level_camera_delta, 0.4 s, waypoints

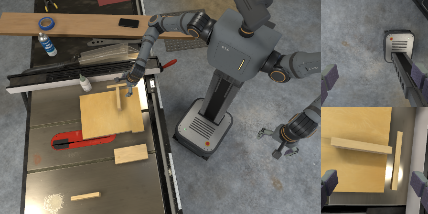R -211 1291 731, -42 90 10, -24 -22 95, 106. L 450 951 271, 0 100 0, -81 0 58, 106. Camera 1460, 0 91 42, 100 0 0

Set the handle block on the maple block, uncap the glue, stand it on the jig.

R561580552479533537500 L501500500500500500500
